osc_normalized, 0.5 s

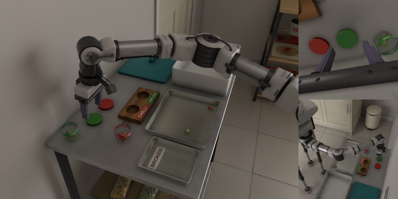R 818 344 58, 13 4 -99, -34 94 0, 68. Base. Camera 224 698 616, 54 -58 -62, -74 -68 -1

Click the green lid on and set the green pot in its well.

[0.006, -0.008, -0.241, 0.000, 0.000, 0.000, -0.23, 0.000, 0.000, 0.000]
